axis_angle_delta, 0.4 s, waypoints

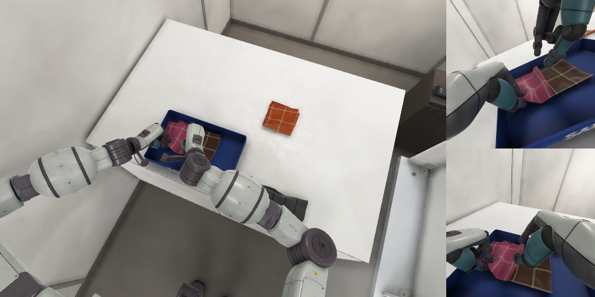R 701 355 920, 12 49 -86, 98 10 19, 17, tips 21 32 153, 23 84 155, 9 54 93. L 665 454 841, 19 -20 -96, -98 -7 -18, 0, tips 21 -47 155, 25 -66 155, 9 -56 79. Base. Camera 419 6 1847, 30 20 -93, 45 -89 -4

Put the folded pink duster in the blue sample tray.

right position: 0.0 0.0 0.0; gripper: 1.7; thumb: 0.0 0.0 0.0; index: 0.0 0.0 0.0; middle: 0.0 0.0 0.0
left position: 0.2 0.6 -0.1; rotation: 0.20 0.98 0.02 0.7; thumb: 0.2 -2.0 -0.6; index: 0.3 1.7 -0.6; middle: 0.0 0.1 0.1
base: 0.0 0.0 0.0
